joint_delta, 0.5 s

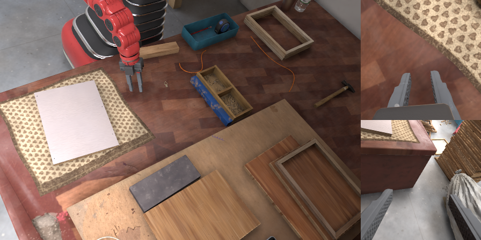R joints 28 -7 -7 33 45 -34 86, 455 -46 199, 49 68 -55, 87 -40 28, 80. L joints 89 -1 -25 26 -53 -27 -54, 199 540 80, -8 26 -96, 72 -65 -24, 28. Torso joints 490. Camera 624 1158 1042, -43 -36 -83, -81 55 19

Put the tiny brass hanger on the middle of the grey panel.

R499500500500500500500500 L735521553488621443509500
